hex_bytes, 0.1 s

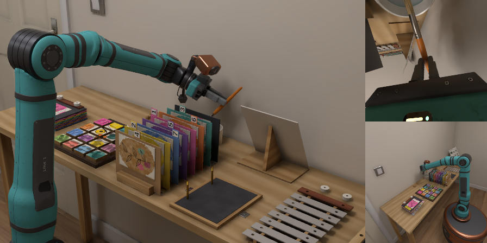R 137 652 1656, 86 41 -32, 35 0 94, 12. Camera 817, 0 40 92, 100 0 0

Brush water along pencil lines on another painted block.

88B7E26DF7A38517C5FFE
